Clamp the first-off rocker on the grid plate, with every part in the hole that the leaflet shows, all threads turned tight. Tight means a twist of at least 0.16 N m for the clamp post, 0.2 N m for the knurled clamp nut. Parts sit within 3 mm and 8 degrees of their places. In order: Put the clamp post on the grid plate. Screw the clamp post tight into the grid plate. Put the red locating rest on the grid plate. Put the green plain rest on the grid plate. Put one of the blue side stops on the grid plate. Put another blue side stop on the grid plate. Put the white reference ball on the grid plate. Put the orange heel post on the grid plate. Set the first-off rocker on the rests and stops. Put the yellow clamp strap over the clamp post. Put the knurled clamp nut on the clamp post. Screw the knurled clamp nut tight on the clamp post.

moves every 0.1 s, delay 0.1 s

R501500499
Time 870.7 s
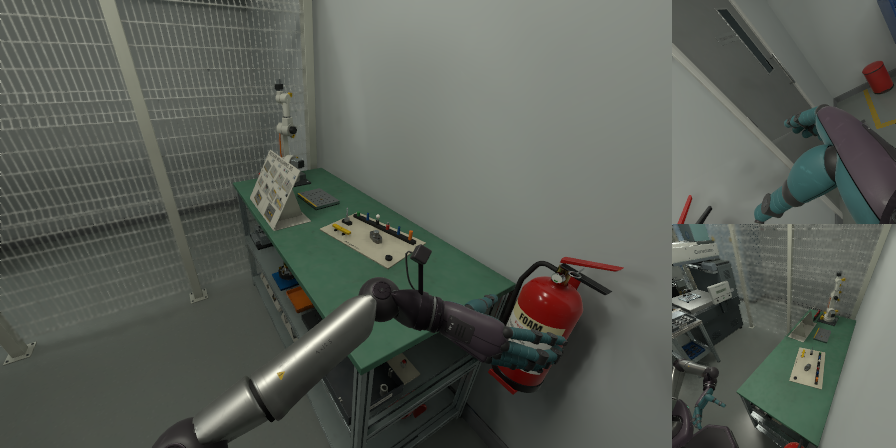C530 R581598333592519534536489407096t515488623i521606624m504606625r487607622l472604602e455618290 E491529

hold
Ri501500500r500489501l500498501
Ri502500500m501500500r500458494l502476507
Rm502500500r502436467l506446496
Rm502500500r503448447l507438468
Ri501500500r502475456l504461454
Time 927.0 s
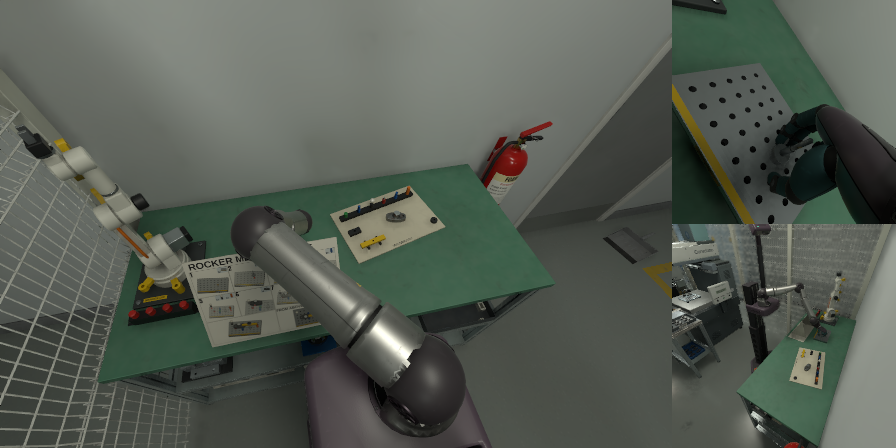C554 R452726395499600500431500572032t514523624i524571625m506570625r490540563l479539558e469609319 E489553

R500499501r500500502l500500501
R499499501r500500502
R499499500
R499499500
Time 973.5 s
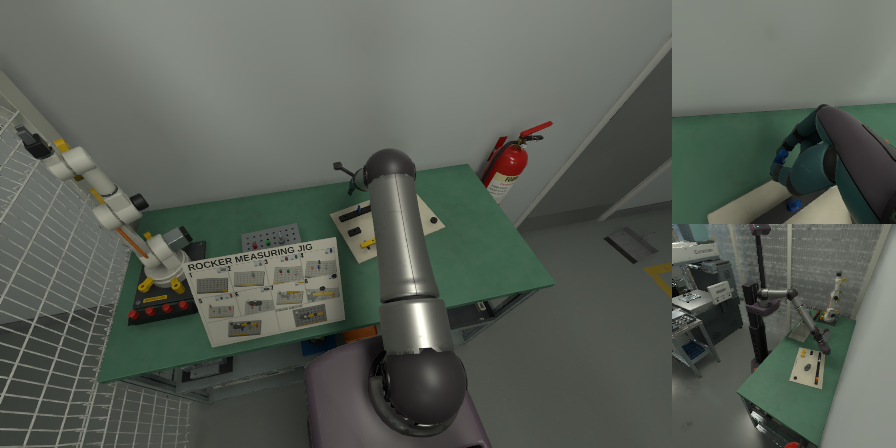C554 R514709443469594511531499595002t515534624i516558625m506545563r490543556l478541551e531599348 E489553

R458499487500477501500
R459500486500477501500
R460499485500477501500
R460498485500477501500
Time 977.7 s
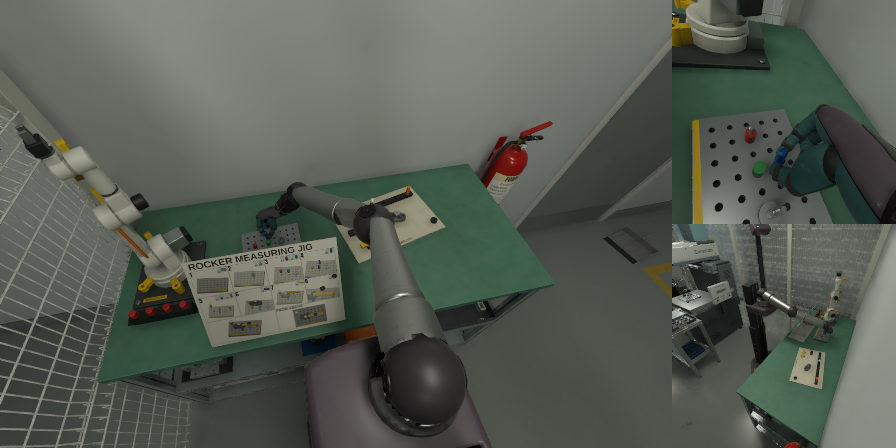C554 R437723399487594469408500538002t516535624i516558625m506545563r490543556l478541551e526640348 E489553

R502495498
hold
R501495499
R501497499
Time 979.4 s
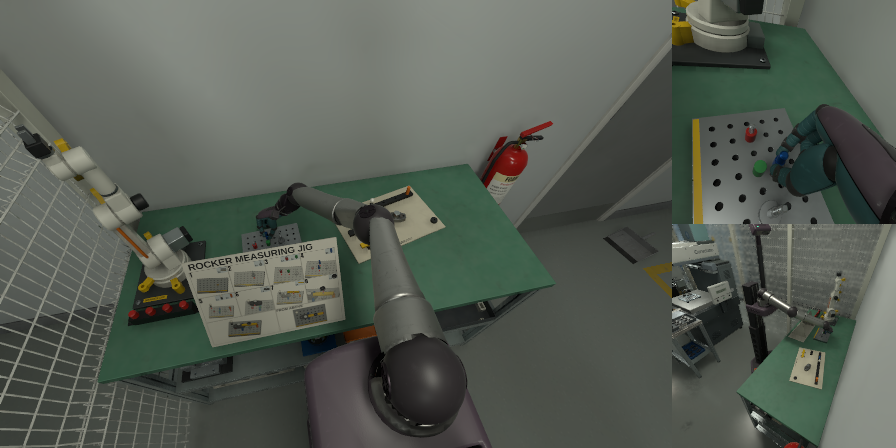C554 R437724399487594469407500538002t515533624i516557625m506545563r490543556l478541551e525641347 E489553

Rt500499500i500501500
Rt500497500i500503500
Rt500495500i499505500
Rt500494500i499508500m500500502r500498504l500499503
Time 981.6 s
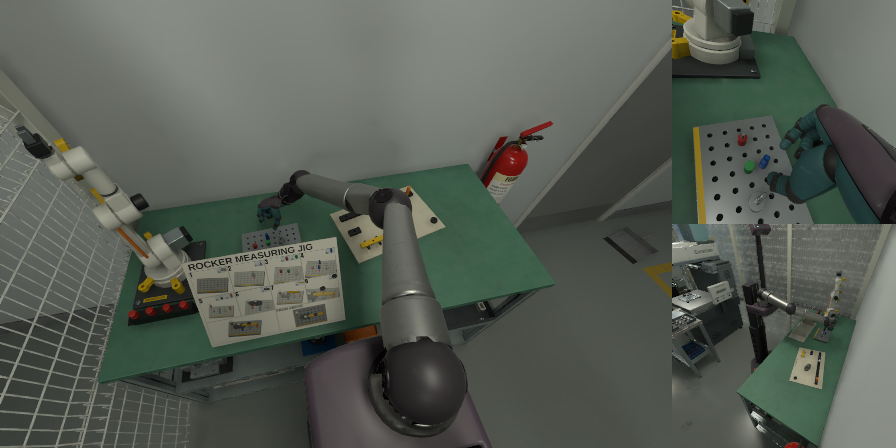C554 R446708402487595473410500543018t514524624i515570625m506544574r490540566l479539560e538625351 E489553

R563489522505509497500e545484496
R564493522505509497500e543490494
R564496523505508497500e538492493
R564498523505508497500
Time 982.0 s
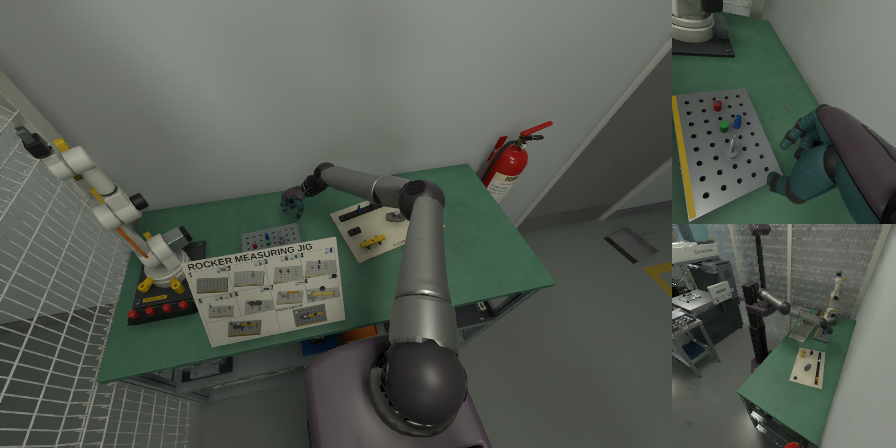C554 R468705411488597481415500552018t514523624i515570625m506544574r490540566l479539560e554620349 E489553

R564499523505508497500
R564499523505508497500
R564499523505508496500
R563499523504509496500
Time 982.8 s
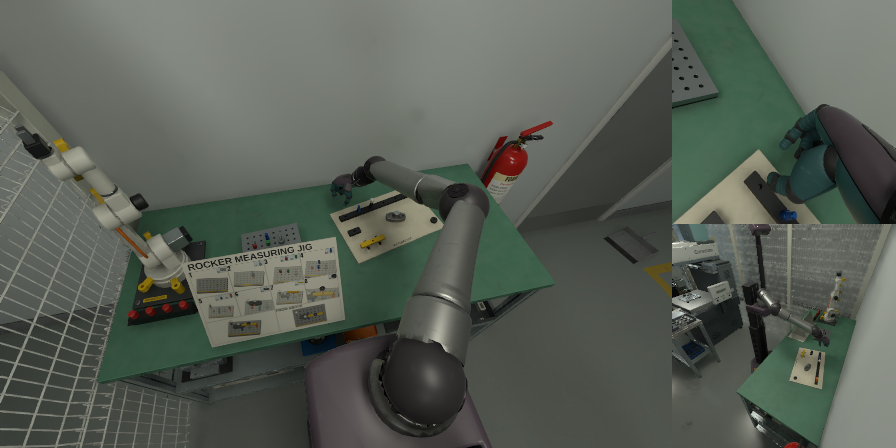C554 R512706429494600493427500568018t514523624i515570625m506544574r490540566l479539560e572618343 E489553

R549523517503505497500
R533527511
R518525505
R506516501
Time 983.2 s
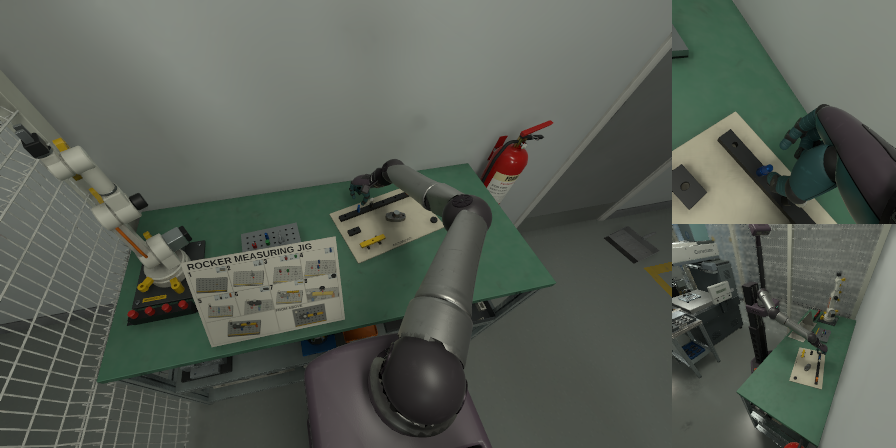C554 R525714434496600496430500572018t514523624i515570625m506544574r490540566l479539560e573626341 E489553

hold
R500501499
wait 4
R498499499
hold
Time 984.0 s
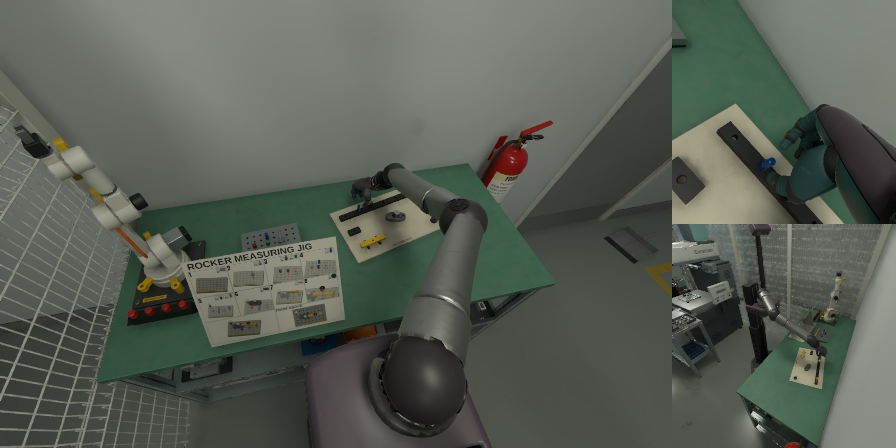C554 R526716434496600496430500572018t514523624i515570625m506544574r490540566l479539560e573628341 E489553

hold
hold
hold
R500506498t501503500i500498500
R500513498t501507499i501494499m500500499r500500499l500500499
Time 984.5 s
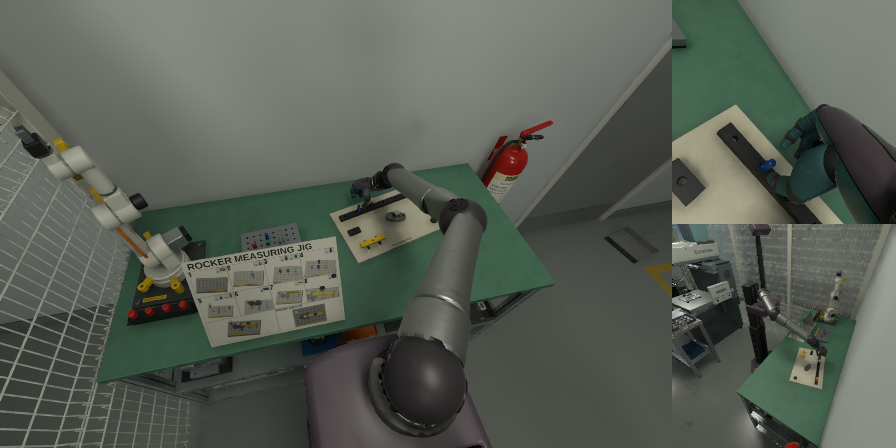C554 R525716434496600496430500572018t514523624i515570625m506544574r490540566l479539560e573628342 E489553

R499519498501501500500t500502500i500499500m499500500r500500501l500500499
R499520498t500506499i500495499m500500499r500500499
R499517498t500502501i500498501m500500501r500500501l500500501
R500512498i500497500
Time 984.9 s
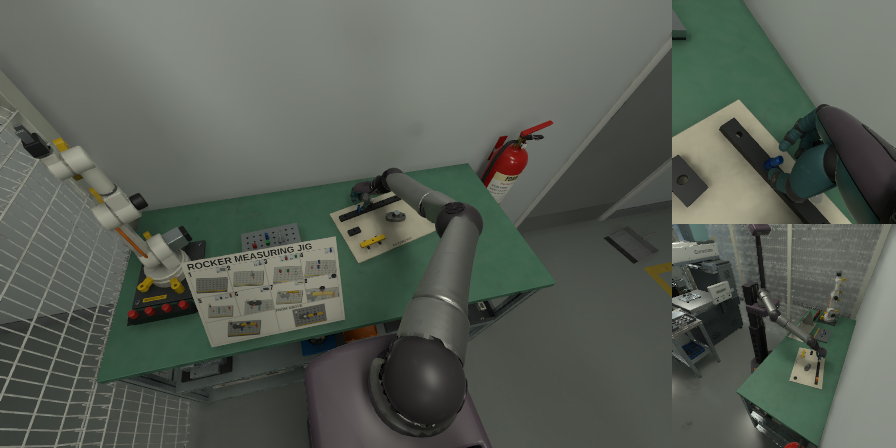C554 R525722434496600497431500572011t515529624i515566625m506544574r490540566l479539559e571633342 E489553

R500506498t500502501i500497501m500500501
Rt500505500i500495500
Rt500506500
Rt500506500i500494500
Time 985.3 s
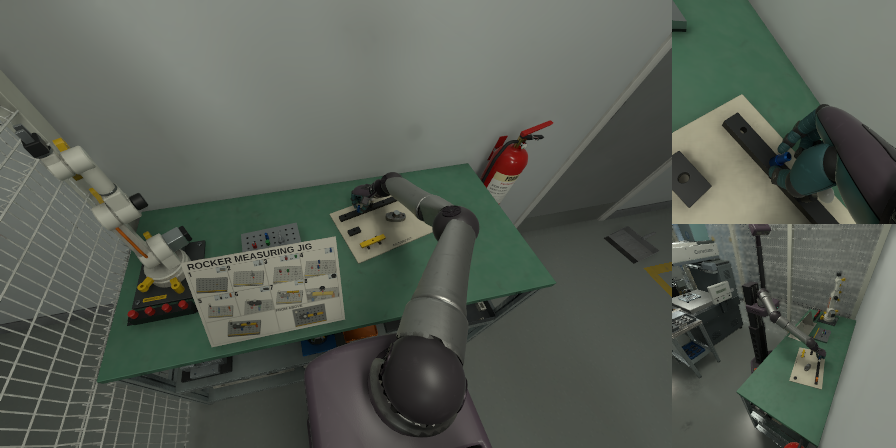C554 R525725434496600497431499572005t515533625i516562626m506544574r490540566l479539560e571634341 E489553

Rt500503499i500496499l500500499
Rt500507497i501492497m500500498r500500498l500500498
Rt501512495i502488495m500500497r500500497l501500497
Rt501513496
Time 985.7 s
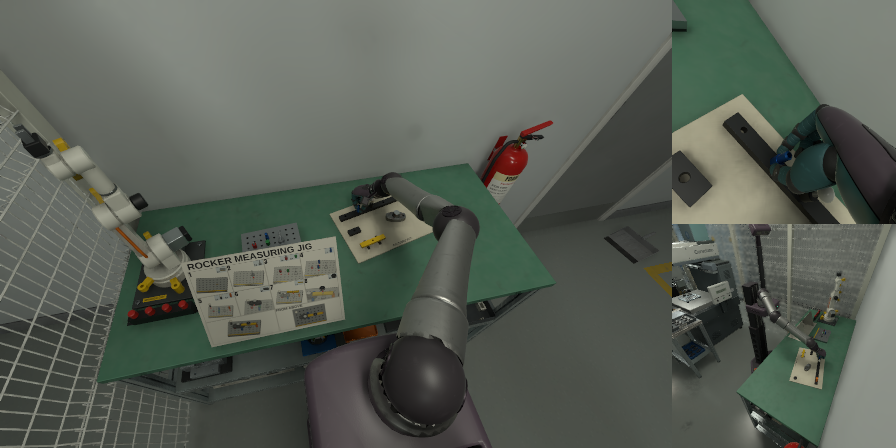C554 R525725434496600497431499572002t515534624i516559625m506544574r490540565l478539559e571634341 E489553

Rt502513496m500500497r500500497l501501497
Rm500500497r500500497
R500494499m500500497r500500497l500500498
R500488499i502489496m500500497r500500497l500500498
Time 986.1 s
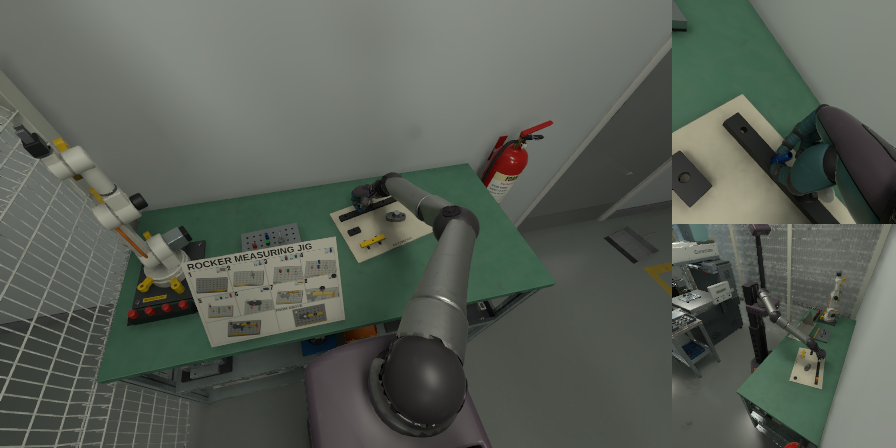C554 R525725434496600497431499572001t515535624i516559625m506544570r490540562l479540555e571634341 E489553

R500479499
R497474496500499500500m500500497r500501497l500501498
R486474483500496500500
R473479469500492500500m500500497l500501498
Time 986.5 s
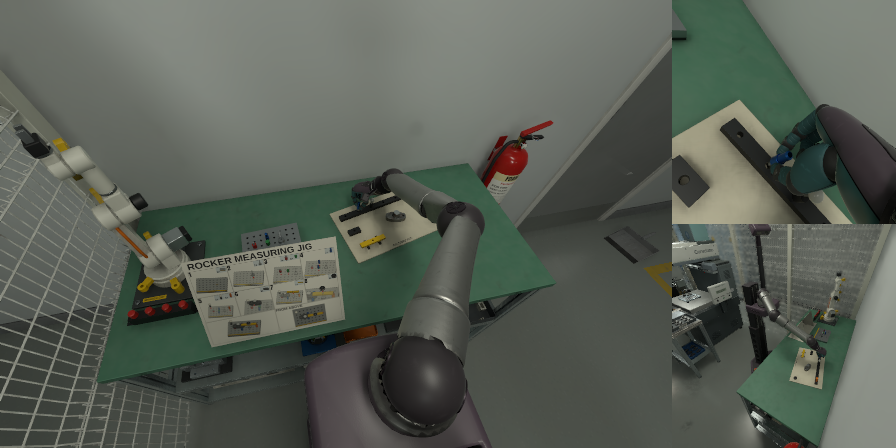C554 R525718433496600497430499572001t515535624i516559625m507544567r490540559l479540553e574627341 E489553

R462486457499488500500m500500497r499501498e511476495
R458492453499485500500e508485496
R456496451500483500500
R455498452500483500500m500501499r500502499l500501499
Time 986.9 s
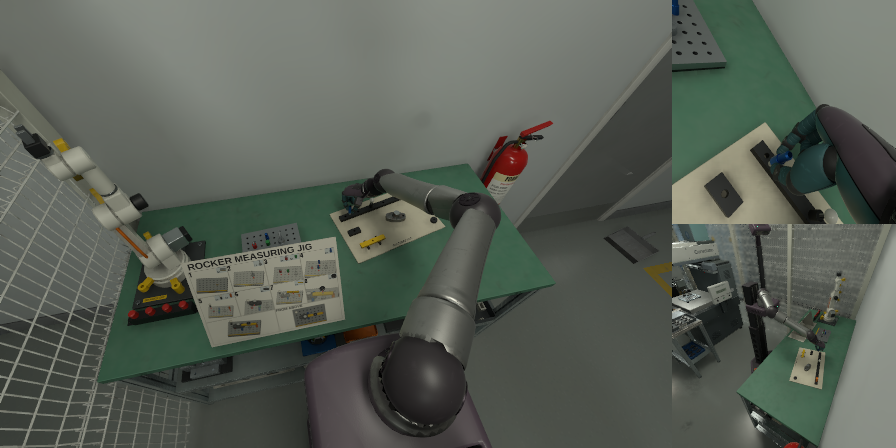C554 R512714419497600496421500561001t515535624i516559625m507544564r490541557l478541552e577620340 E489553

R453499454500483500500
R451499457500483500500
R447500461500483500500
R444499464500483500500
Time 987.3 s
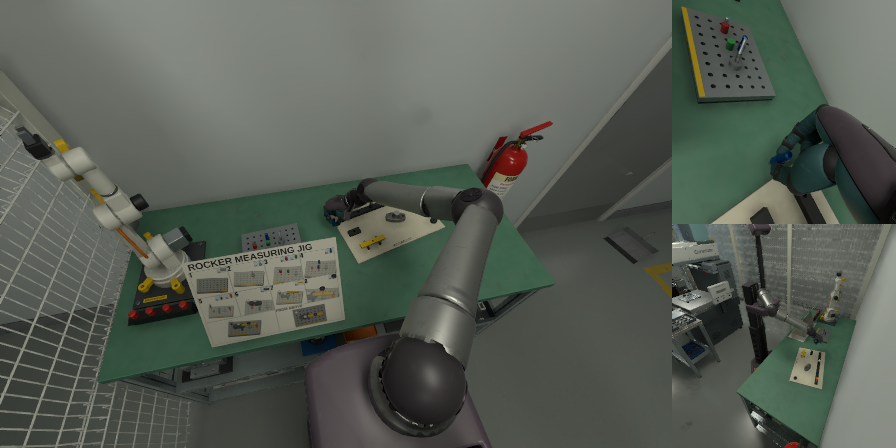C554 R496714404498600496410500543002t515535624i516559625m507545563r490543556l478542551e574617341 E489553

R442499469500483500500e472506513
R440499474500483500500
R439500479499483501500
R437499484499483501500
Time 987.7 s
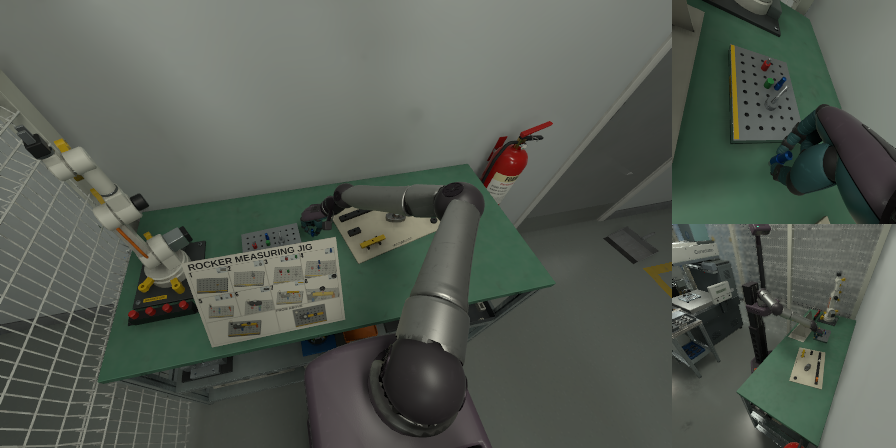C554 R476714393499600496403500524002t515535624i516559625m507545563r490543556l478542551e563619346 E489553

R437500486500483500500
R436501488500483500500
R439506489501486500500
R445510490501490501500e451523504
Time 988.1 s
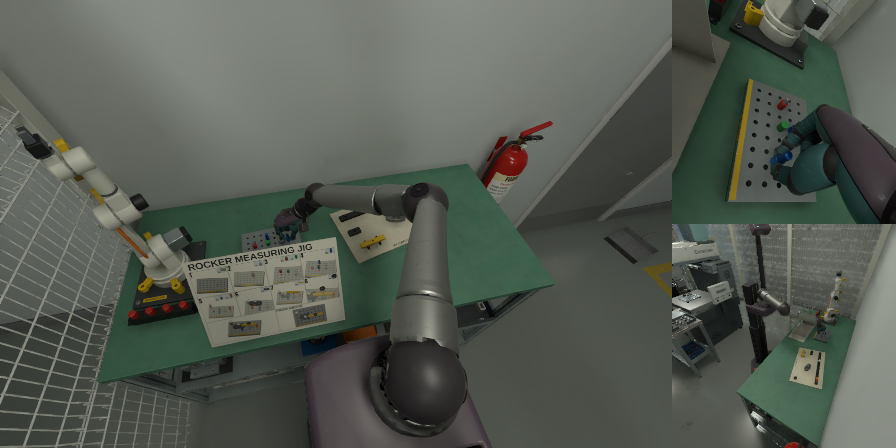C554 R454714389500600495400500503002t515535624i516559625m507545563r490543556l478542551e545625350 E489553

R460514492e463521501
R476515495e475520500
R490510498
R497505498500500500500
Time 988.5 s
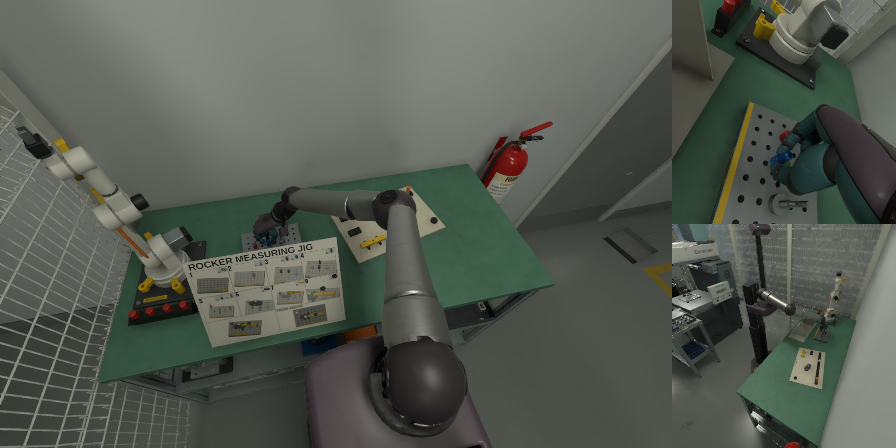C554 R440719386500600495400500497002t515535624i516559625m507545563r490543556l478542551e535631350 E489553

hold
Rt503513496
hold
hold
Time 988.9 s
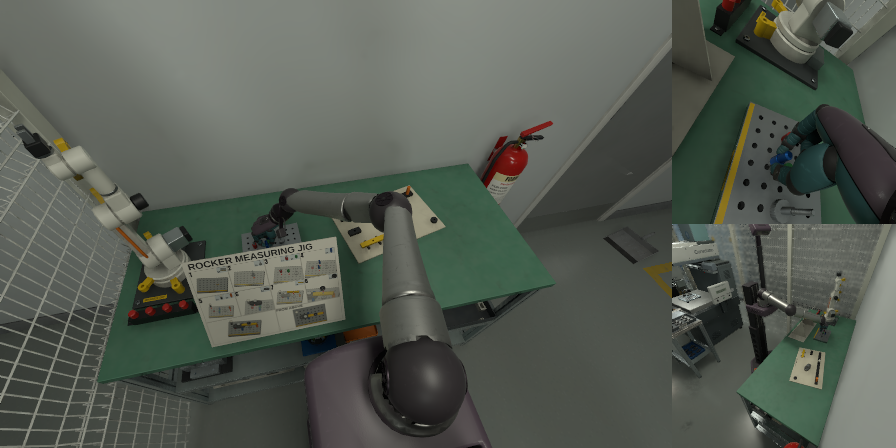C554 R440720386500600495400500497002t515535624i516559625m507545563r490543556l478542551e535631350 E489553

hold
R502499500
hold
hold
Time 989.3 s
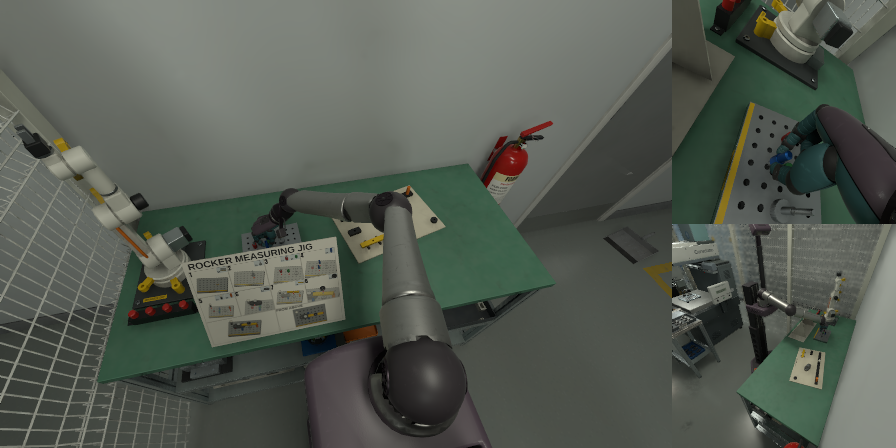C554 R440720386500600495400500497002t516535624i516559625m507545563r490543556l478542551e535631350 E489553

hold
R502502499
R503506499
R503508499
R503507499
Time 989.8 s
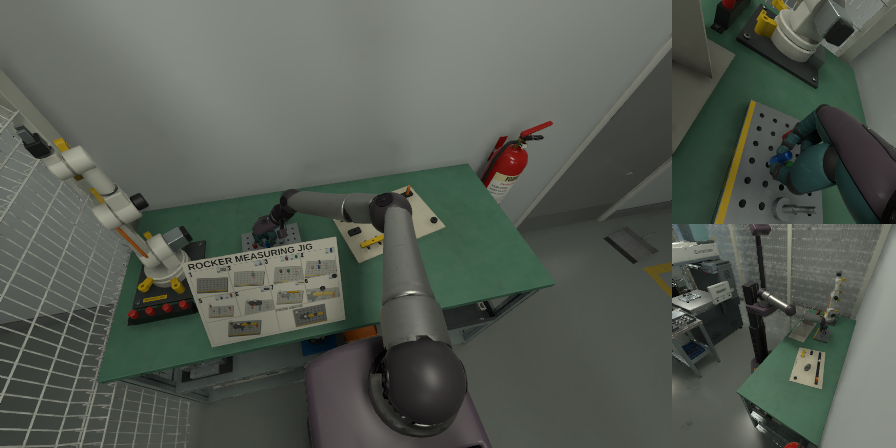C554 R440722386500600495400500497002t516535624i516559625m507545563r490543556l478542551e535632350 E489553

hold
hold
R501500499
hold
hold
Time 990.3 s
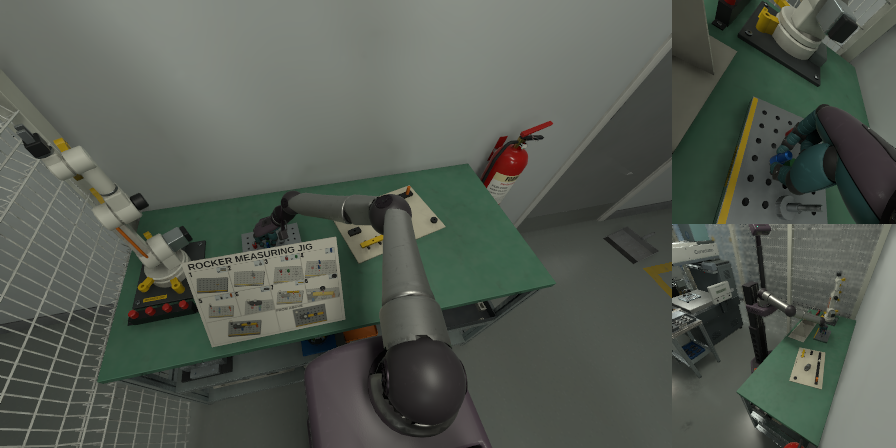C554 R441723386500600495400500497002t516535624i516559625m507545563r490543556l478542551e535633350 E489553

R501503499
R501507499t502509497i501492497
R501507499t500503499i500497499
Rt500499500i500501500
